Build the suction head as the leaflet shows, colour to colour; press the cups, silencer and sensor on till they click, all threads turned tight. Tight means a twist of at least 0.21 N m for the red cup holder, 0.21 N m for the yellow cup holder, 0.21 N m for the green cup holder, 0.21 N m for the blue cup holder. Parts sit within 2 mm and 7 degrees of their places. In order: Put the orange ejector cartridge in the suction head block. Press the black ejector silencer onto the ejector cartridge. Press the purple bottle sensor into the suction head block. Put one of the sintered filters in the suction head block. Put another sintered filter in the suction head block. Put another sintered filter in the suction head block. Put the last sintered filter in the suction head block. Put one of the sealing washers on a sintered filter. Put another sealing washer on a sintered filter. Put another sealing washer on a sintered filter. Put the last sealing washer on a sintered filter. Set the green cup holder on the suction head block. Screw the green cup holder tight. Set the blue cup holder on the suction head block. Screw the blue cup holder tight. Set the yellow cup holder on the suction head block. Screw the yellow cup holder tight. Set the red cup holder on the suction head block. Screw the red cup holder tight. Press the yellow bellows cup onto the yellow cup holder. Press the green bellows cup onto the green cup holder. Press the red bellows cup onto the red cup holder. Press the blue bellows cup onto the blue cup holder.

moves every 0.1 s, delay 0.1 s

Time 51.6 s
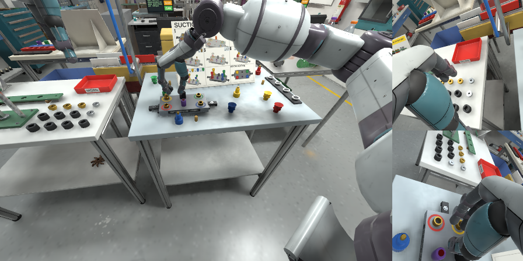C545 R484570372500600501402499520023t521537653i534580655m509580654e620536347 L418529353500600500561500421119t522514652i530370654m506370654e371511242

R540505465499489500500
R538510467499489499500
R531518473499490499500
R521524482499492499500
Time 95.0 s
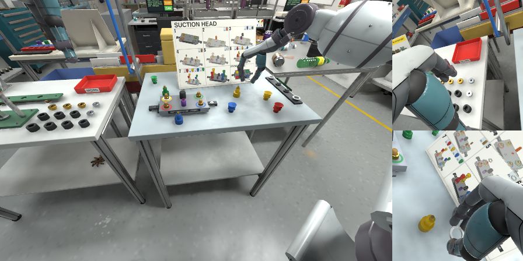C545 R555574408501600501423500564024t522533653i533577655m509579655e654535314 L418529353500600500561500421119t522514652i530370654m506370654e371510242

R444497480499497501500
R443496480500497500500
R444496479500497500500
R443497479500497500500
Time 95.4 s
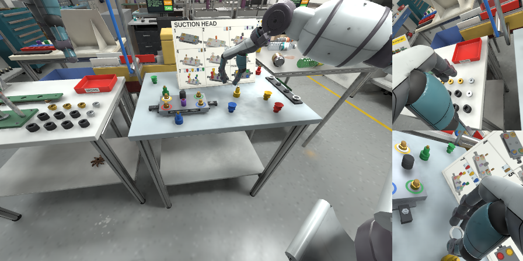C545 R532572400501600500420500560024t522533653i533577655m509579655e646535324 L418529353500600500561500421119t522514652i530370654m506370654e371510242

R444498480500497501500
R447501481500497501500
R455505484500497501500
R468511488
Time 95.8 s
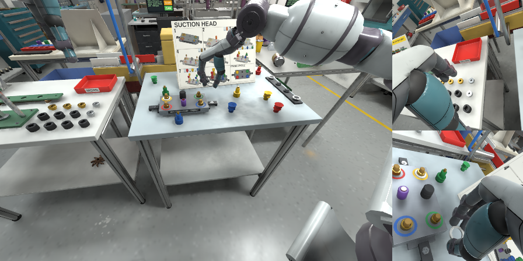C545 R511572392500600500418500557024t522533653i533577655m509579655e635536335 L418529353500600500561500421119t522514652i530370654m506370654e371510242

R482514493e491499509
R493512497
hold
R500502500
